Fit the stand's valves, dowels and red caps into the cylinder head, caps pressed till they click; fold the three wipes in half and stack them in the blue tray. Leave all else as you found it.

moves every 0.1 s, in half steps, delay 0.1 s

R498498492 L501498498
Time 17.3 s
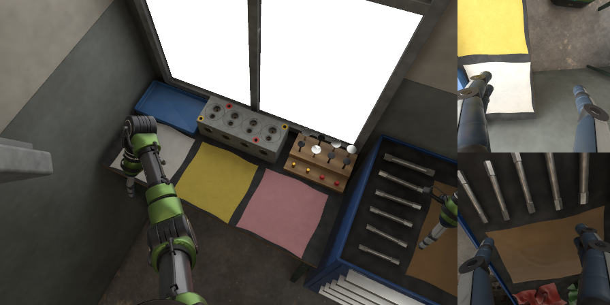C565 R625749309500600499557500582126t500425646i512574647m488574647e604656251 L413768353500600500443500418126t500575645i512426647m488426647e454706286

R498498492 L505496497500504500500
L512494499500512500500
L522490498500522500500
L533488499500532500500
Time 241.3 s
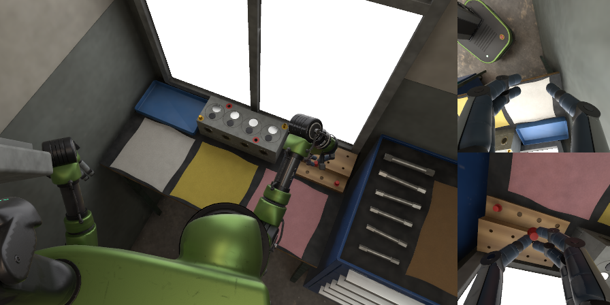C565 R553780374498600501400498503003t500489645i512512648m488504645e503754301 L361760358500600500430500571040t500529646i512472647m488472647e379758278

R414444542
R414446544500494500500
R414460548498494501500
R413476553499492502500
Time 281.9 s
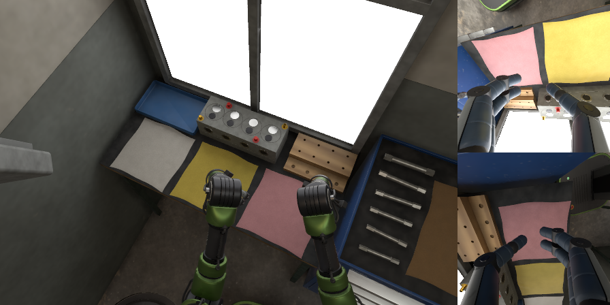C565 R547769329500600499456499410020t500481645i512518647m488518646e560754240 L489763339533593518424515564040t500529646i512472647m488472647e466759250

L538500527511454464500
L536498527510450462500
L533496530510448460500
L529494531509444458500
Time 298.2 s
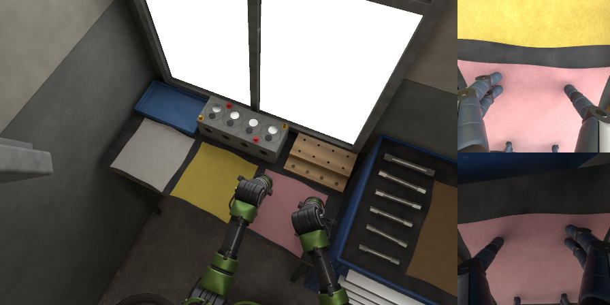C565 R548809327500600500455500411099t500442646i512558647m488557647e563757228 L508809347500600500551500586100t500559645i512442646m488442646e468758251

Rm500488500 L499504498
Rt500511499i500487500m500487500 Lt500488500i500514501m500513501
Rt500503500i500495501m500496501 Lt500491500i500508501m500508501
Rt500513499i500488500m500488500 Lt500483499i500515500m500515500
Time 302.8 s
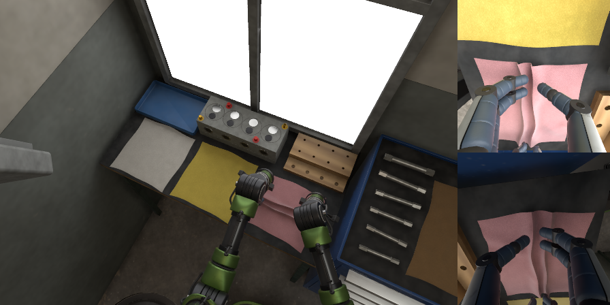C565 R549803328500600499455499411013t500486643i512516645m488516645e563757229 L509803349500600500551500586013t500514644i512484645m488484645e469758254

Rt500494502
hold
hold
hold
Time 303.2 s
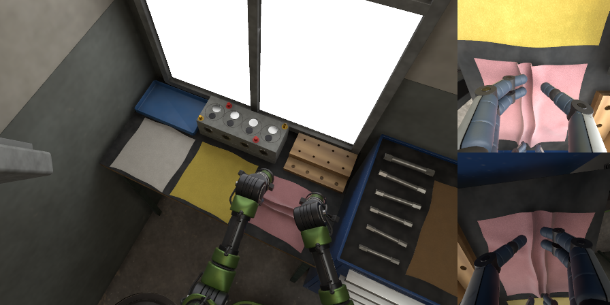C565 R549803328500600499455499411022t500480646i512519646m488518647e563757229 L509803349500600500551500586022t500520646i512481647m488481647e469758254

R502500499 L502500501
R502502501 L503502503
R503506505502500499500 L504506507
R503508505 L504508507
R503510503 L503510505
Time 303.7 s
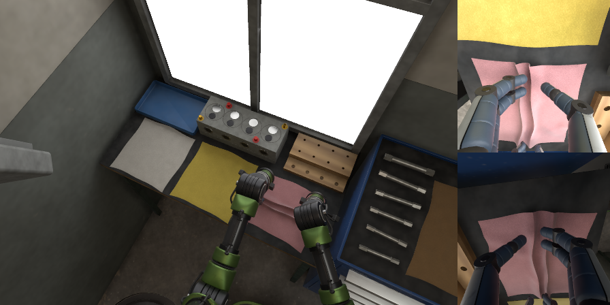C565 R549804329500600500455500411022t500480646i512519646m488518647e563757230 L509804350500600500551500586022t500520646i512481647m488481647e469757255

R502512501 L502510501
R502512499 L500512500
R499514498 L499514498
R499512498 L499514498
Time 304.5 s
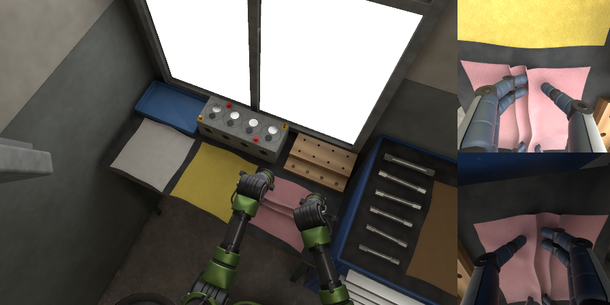C565 R549808329500600500455500411022t500480646i512519646m488518647e563757230 L509808351500600500551500586022t500520646i512481647m488481647e469757255

hold
hold
L499498498
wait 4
R501500498 L499500498
R501502498 L499502498
R501504498
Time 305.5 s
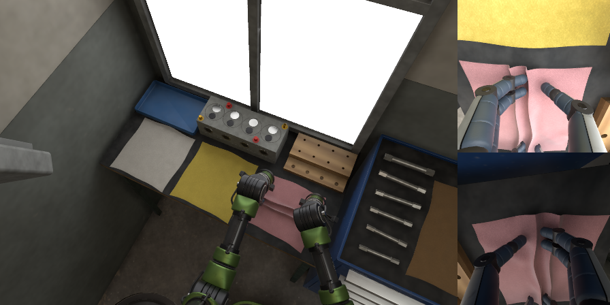C565 R549808329500600500455500411022t500480646i512519646m488518647e563757229 L509808351500600500551500586022t500520646i512481647m488481647e469757255

L501502498
hold
hold
Lm500499500
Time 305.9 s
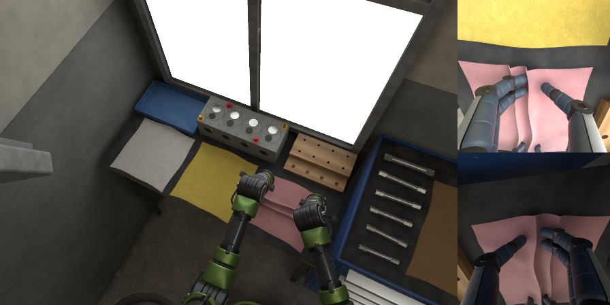C565 R549809329500600500455500411022t500480646i512519646m488519647e563757229 L509809351500600500551500586022t500520646i512481647m488482646e469757255

Rm500501500
hold
Rt500505500i500495500m500495500 Lt500494500i500505500m500505500
hold
Rt500505500m500495500 Lt500494500i500505500
Rt500505500i500495500m500494500 Lt500494500i500506500m500505500
Rt500505500i500495500m500494500 Lt500494500i500506500m500505500
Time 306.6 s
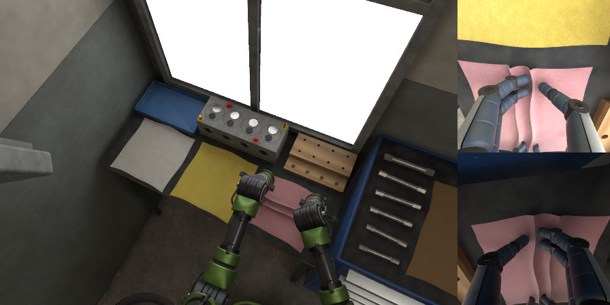C565 R549809329500600500455500411013t500485646i512514646m488515647e563757229 L510809351500600500551500586013t500515646i512485647m488486647e469757255

Rt500505500i500495500 Lt500493499i500506500m500505500
Rt500506500i500495500m500493499 Lt500493499i500506499m500505500
R500500500t500506500i500495500m500493499 Lt500493499i500506499m500505500
Rt500506500i500495500 Lt500494500i500506500m500505500
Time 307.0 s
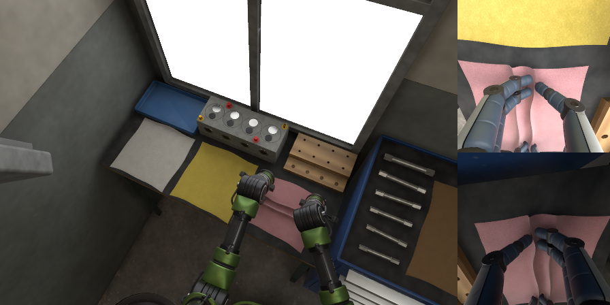C565 R549809329500600500455500411001t500491646i512509647m488509647e563757229 L509809350500600500551500586001t500509646i512490647m488492647e469757255

Rt500506500i500494500m500494500 Lt500499499i500506499m500506499
Rt500502499i500493499m500493499 Li500502499m500507499
Rt500505498i500496498m500496498 Lt500493497i500506497m500504498
Rt500514493i500490495m500489495 Lt500484493i500511495m500509495
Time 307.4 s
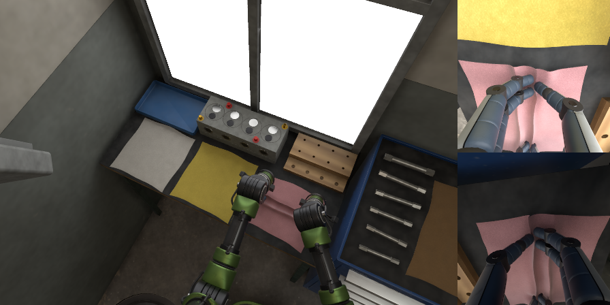C565 R549808329500600500455500411000t500491647i512507648m488508649e563757230 L509809350500600500551500586000t500510646i512492647m488495647e469757255

Rt500522489i500485492m500484492 Lt500477489i500517492m500514492
Rt500526486i500480491m500480490 L500500500t500477487i500518491m500517491
hold
Ri500481491
Li500517492
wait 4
R499498498 L500496500
R499494498 L500494500
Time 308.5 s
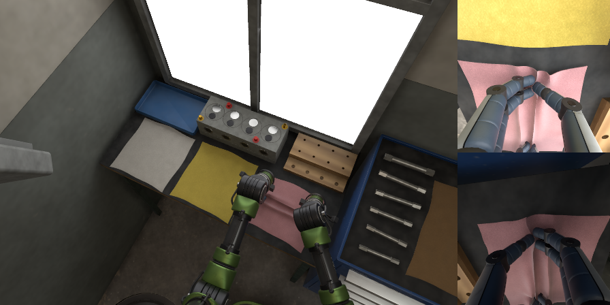C565 R549809329500600500455500411000t500493647i512507647m488508648e563757230 L509809351500600500551500586000t500506645i512494646m488495646e469757255

R499488498 L500488500
R501482498 L499482498
R501478498 L499476498
R501474498 L499474498
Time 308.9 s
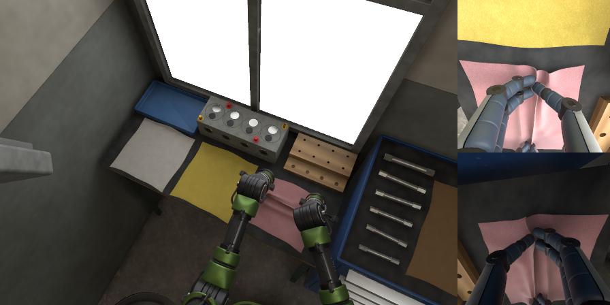C565 R549807329500600500455500411000t500493647i512507647m488508648e563757230 L509807351500600500551500586000t500506645i512494646m488495646e469757255

R501472498 L499472498
R501468498 L499470498
R499464498 L499464496500502500500
R499458498 L499456496
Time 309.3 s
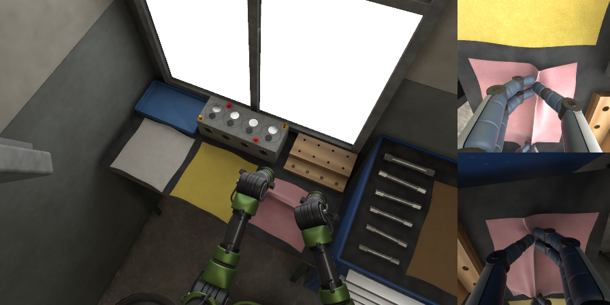C565 R549802329500600500455500411000t500493647i512507647m488508648e563757230 L509802351500600500551500586000t500506645i512494646m488495646e469757256

R499452498 L499452496
R501448498 L499448496500502500500
R502446499 L499446496
R501446498 L499444496500504500500
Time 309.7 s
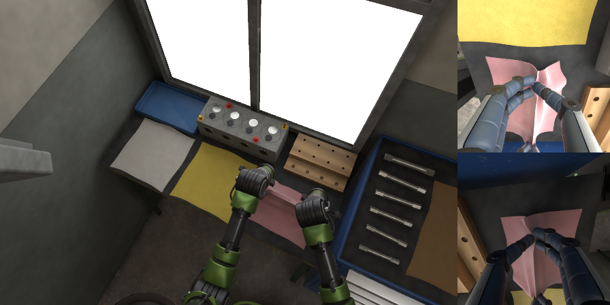C565 R549794329500600500455500411000t500493647i512507647m488508648e563757231 L509794350500600500552500585000t500506645i512494646m488495646e470757257

R499444498499502498500 L499442496
R499442498 L498442494500504500500
R499440498 L498440494
R501440498 L498440494500502500500
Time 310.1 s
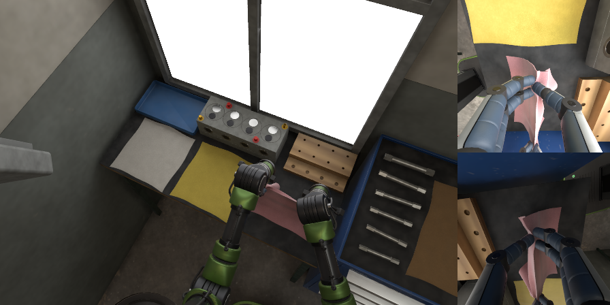C565 R549784329500600500454501411000t500493647i512507647m488508648e562756234 L509784350500600500554500584000t500506645i512494646m488495646e470757259

R501442498 L498440494500502500500
R502446499 L498446494
R502456499 L499456496500502500500
R499468498 L499468496
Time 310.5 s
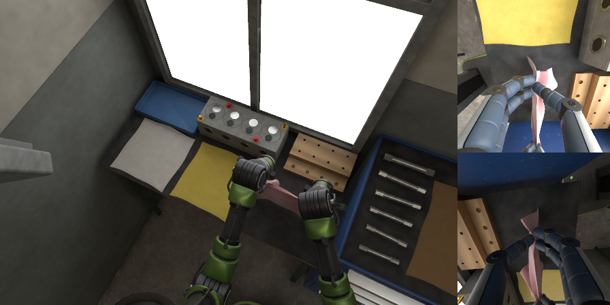C565 R549775329500600500454501411000t500493647i512507648m488508648e561755238 L509775349500600501555499584000t500506645i512494646m488495646e471756261

L499482496
R499492498
L499496498
hold
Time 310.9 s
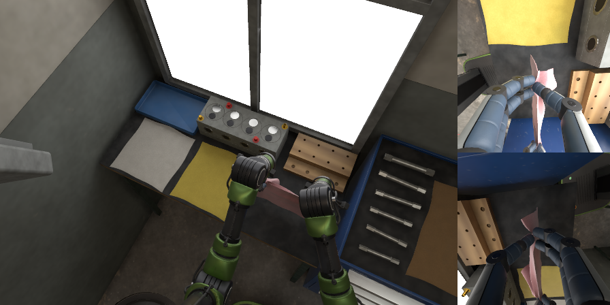C565 R549772329501600500454500411000t500493647i512507648m488508648e561754238 L509772349500600500555500583000t500506645i512494646m488495646e472755262

hold
hold
hold
hold
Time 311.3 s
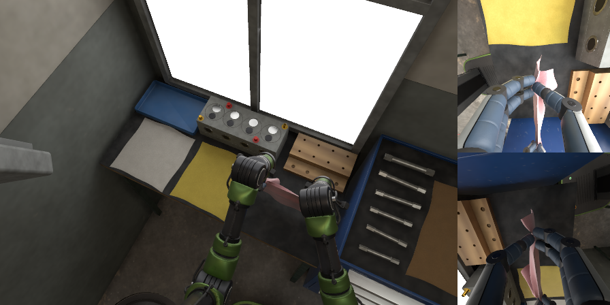C565 R549772329501600500454500411000t500493647i512507648m488508648e561754238 L509772349500600500555500583000t500506645i512494646m488495646e472755262

hold
hold
hold
hold
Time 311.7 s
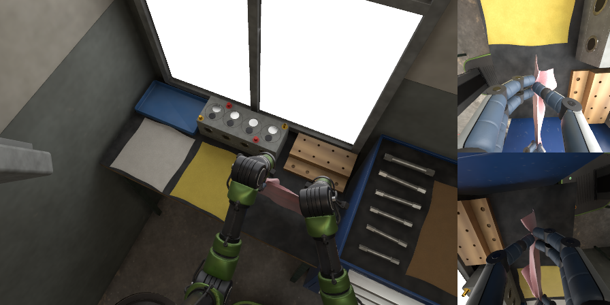C565 R549772329501600500454500411000t500493647i512507648m488508648e561754238 L509772349500600500555500583000t500506645i512494646m488495646e472755262

hold
hold
hold
hold
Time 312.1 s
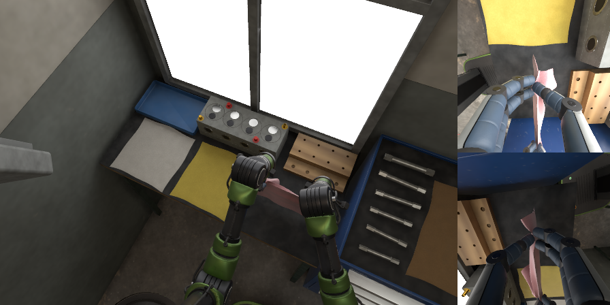C565 R549772329501600500454500411000t500493647i512507648m488508648e561754238 L509772349500600500555500583000t500506645i512494646m488495646e472755262

hold
hold
hold
hold
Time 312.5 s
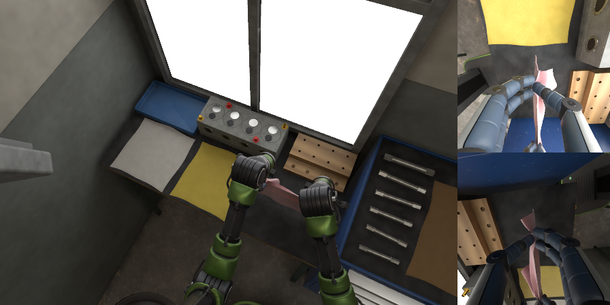C565 R549772329501600500454500411000t500493647i512507648m488508648e561754238 L509772349500600500555500583000t500506645i512494646m488495646e472755262

hold
hold
hold
hold
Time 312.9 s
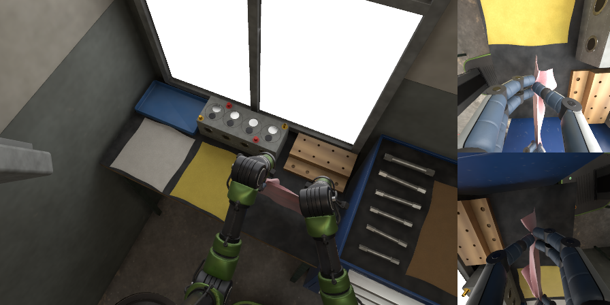C565 R549772329501600500454500411000t500493647i512507648m488508648e561754238 L509772349500600500555500583000t500506645i512494646m488495646e472755262

hold
hold
hold
hold
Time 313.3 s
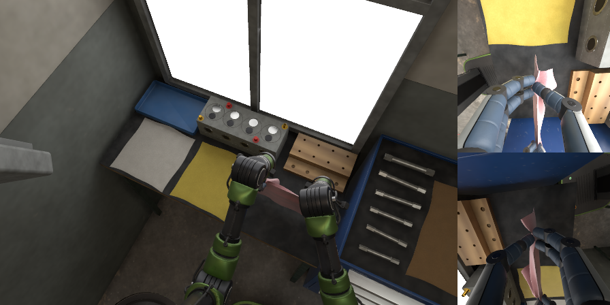C565 R549772329501600500454500411000t500493647i512507648m488508648e561754238 L509772349500600500555500583000t500506645i512494646m488495646e472755262

hold
B502505505
B508515515
B515528528
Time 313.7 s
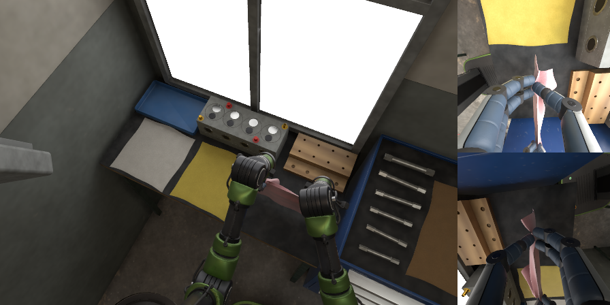C565 R548772330500600500455500411000t500493647i512507648m488508648e558754241 L507771349500600501554500584000t500506645i512494646m488495646e469755263

B520541540
B524550549
B527555553
B527555553
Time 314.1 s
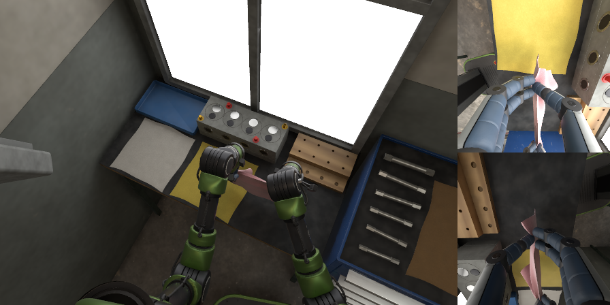C565 R517772347500600500466500406000t500493646i512507648m488508648e536754261 L474772361500600500544500590000t500506645i512494646m488495646e445755271

R504496493 B524551550
B520543542
B515531531
B509517518
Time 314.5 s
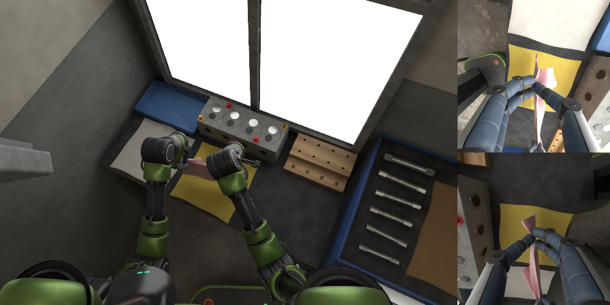C565 R480772360501600500479500402000t500493646i512507647m488508648e513755275 L435772368501600500532499595000t500506645i512494646m488495646e421756275

B506506510
B514504512
B527507522
B538512532
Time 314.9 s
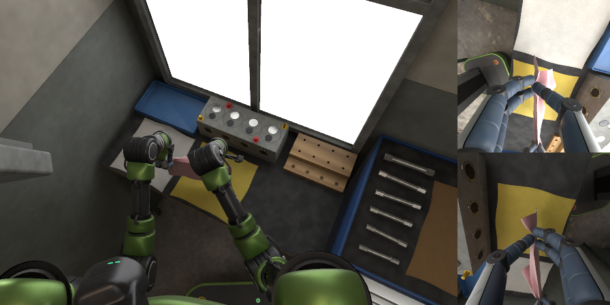C565 R473771363500600501483501402000t500493646i512507647m488508648e508754283 L428770370500600501528499596000t500506645i512494646m488495646e416755278

B543514537
B541514535
B532511528
B517506516
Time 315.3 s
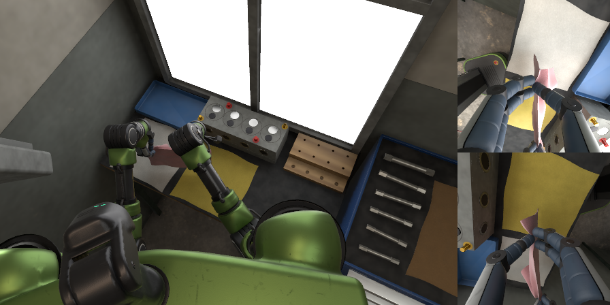C565 R451773381501600500492500400000t500493646i512507647m488508648e496754302 L406773384501600500518500598000t500506645i512494646m488495646e406755289

hold
hold
hold
hold
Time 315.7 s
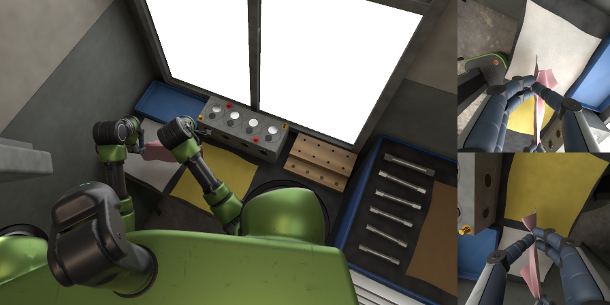C565 R449771381500600501494501400000t500493646i512507647m488508648e496755303 L404771382500600501517499599000t500506645i512494646m488495646e405756288

hold
hold
hold
hold
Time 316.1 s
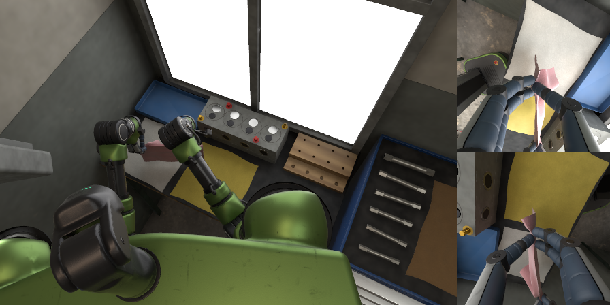C565 R448772383501600500494500400000t500493646i512507647m488508648e495754304 L403772384500600500517500599000t500506645i512494646m488495646e405755289

hold
hold
hold
hold
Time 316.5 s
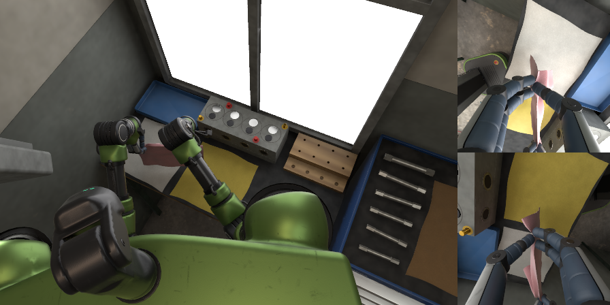C565 R449772382500600500494500400000t500493646i512507647m488508648e496754304 L403772383500600500517500599000t500506645i512494646m488495646e405755289

hold
hold
hold
hold
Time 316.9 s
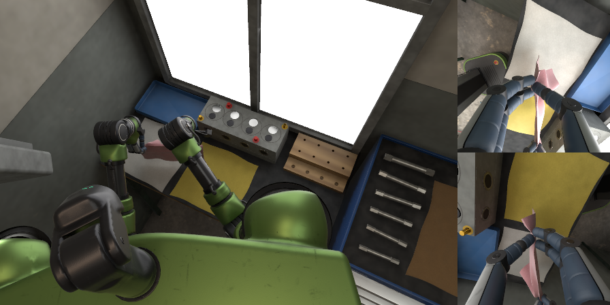C565 R449772382500600500494500400000t500493646i512507647m488508648e496754303 L403772383500600500517500599000t500506645i512494646m488495646e405755289

hold
hold
hold
hold
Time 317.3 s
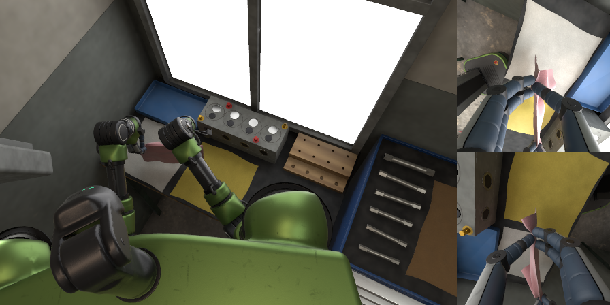C565 R449772382500600500494500400000t500493646i512507647m488508648e496754304 L403772383500600500517500599000t500506645i512494646m488495646e405755289

L501498498
hold
hold
hold
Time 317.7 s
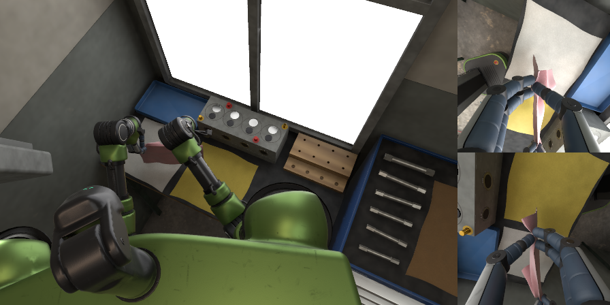C565 R449772382500600500494500400000t500493646i512507647m488508648e496754304 L403772383500600500517500599000t500506645i512494646m488495646e405755289

hold
hold
hold
hold
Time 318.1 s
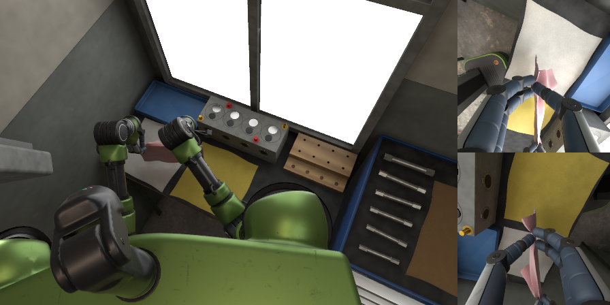C565 R449772382500600500494500400000t500493646i512507647m488508648e496754304 L403772383500600500517500599000t500506645i512494646m488495646e405755289

hold
hold
hold
hold
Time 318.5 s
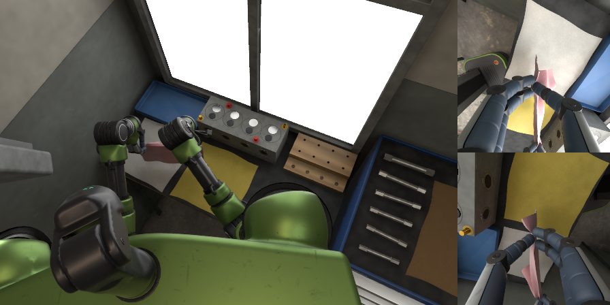C565 R449772382500600500494500400000t500493646i512507647m488508648e496754304 L403772383500600500517500599000t500506645i512494646m488495646e405755289

hold
hold
hold
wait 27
R493496504502502499500 L494496508502502501500
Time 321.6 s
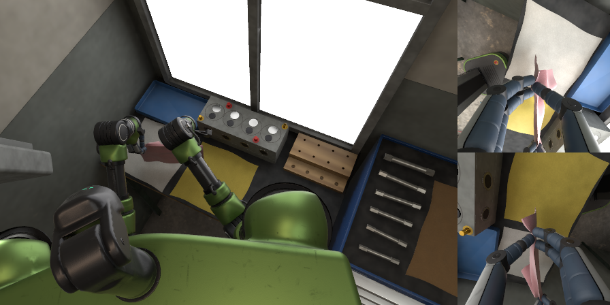C565 R449772382500600500494500400000t500493646i512507647m488508648e496754304 L403772383500600500517500599000t500506645i512494646m488495646e405755289

R484492510502506499500 L484492519505504503500
R470488520504510499500 L473488536509506504500
R460486527504512499500 L464486549512508505500
R453484531506512498500 L459486557514510507500
